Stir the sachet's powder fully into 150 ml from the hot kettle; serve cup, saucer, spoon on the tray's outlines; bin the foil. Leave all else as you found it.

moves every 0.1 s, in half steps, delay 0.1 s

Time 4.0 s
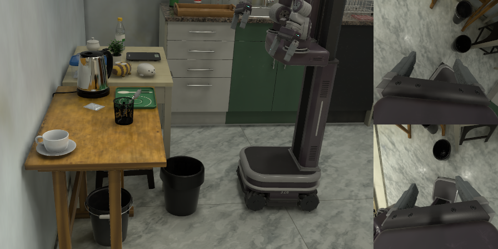C525 R574625845475590464464526590094e641530880 L609632729463590477450501586094e644531790

hold
B501502501
B504509502
B508518504
B513528506
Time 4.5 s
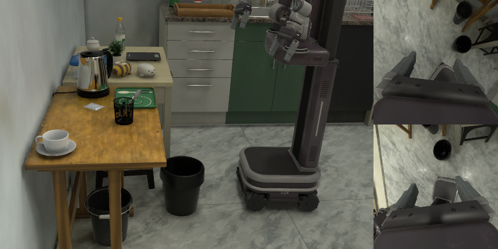C525 R573625842475590463463526589094e639530876 L609632726463590476449501586094e643531786

L496504491 B516536508
B520544510
B522550512
B525556513
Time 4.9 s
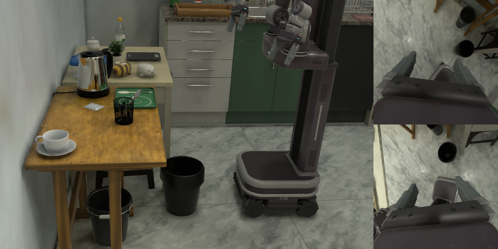C525 R565625821476590463461526588094e631530857 L604632706464590476447501585094e637531767

B526560514
B528562514
L500500498 B528564515
B528564515
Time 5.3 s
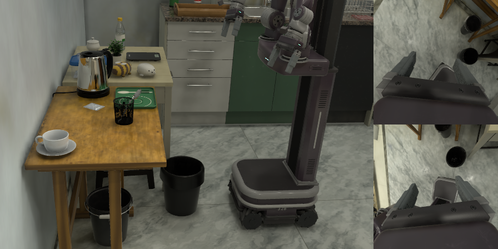C525 R556625790478590462457526586094e620530829 L600632677465590474443501582094e630531740

R500498500 B528562515
B527559514
B525556512
B522550511
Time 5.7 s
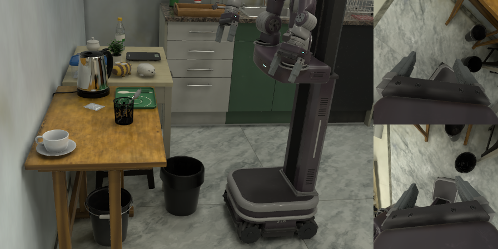C525 R548625759480590461453526585094e610530802 L596632648466590473440501580094e624531713

B519543510
B516535509
B512527506
B508518504
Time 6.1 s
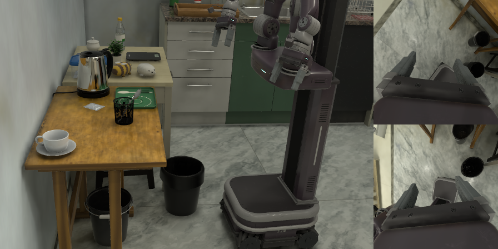C525 R544625741481590461451526584094e605530787 L595632631466590472438501578094e621531699

B504509502
B503504501
B506505501
B512511502
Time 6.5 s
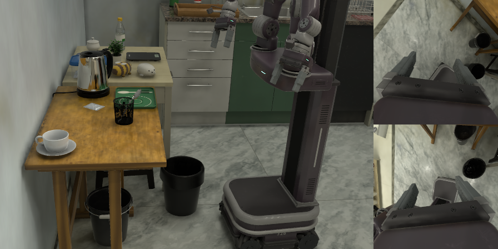C525 R543625738481590460451526583094e604530782 L595632628466590472437501578094e620531693

B519517504
B525523505
B531528506
B535533507
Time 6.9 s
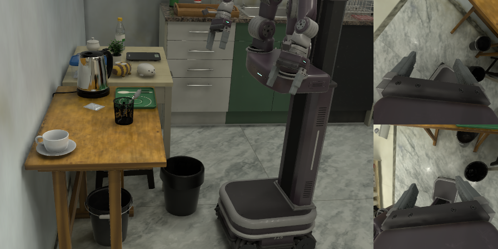C525 R536625727481590460450526583094e597530773 L589632618467590471436501577094e615531685

B540537509
B543540509
B546542509
B549545510
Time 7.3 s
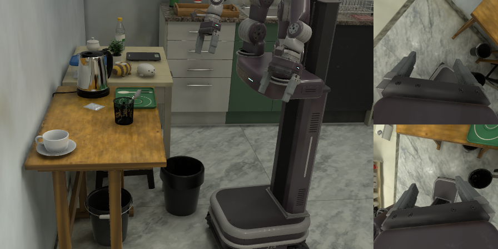C525 R522625706482590460448526581094e583530755 L578632598468590471435501576094e603531667

B552548511
B553549511
B554549511
B553549511
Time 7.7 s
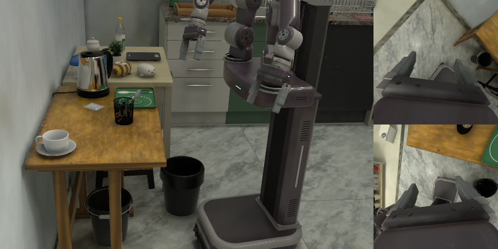C525 R506625678484590459445526580094e566530729 L565632572469590470432501574094e588531642

B553549511
B551547510
B549545510
B545542509
